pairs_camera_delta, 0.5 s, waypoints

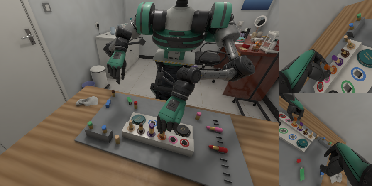R -95 -68 642, 0 81 59, -31 56 -77, 18, tips 15 24 124, 15 70 125, 6 43 75, -10 40 66, -21 39 59. L 95 138 499, 0 81 59, 62 -47 63, 10, tips 15 -30 124, 16 -64 126, 6 -45 63, -10 -42 56, -22 -41 51. Base. Camera 1292, 0 -81 -59

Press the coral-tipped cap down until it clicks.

R: position x=+0 y=+0 z=+0 grip=+1 thumb thumb_x=+0 thumb_y=+0 thumb_z=+0 index index_x=+0 index_y=+0 index_z=+0 middle middle_x=+0 middle_y=+0 middle_z=+0 ring ring_x=+0 ring_y=+0 ring_z=+0 little little_x=+0 little_y=+0 little_z=+0 | L: position x=+0 y=-7 z=-6 thumb thumb_x=+0 thumb_y=-1 thumb_z=+0 index index_x=+0 index_y=+2 index_z=+0 middle middle_x=+0 middle_y=+1 middle_z=+12 ring ring_x=+0 ring_y=+2 ring_z=+11 little little_x=+1 little_y=+2 little_z=+8 | base forward=+0 left=+0 turn_left=+0.0
